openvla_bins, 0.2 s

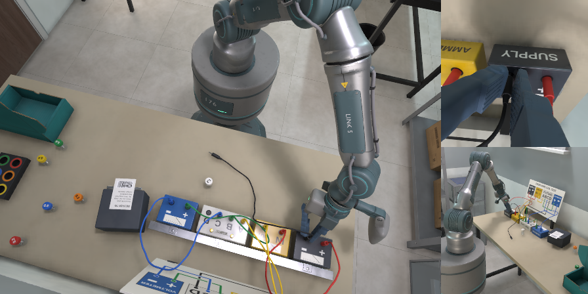R 254 245 739, -19 73 66, 89 41 -20, 10. Base. Camera 830, 4 -42 -91

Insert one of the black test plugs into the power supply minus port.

128 129 132 128 128 128 18 128 128 128
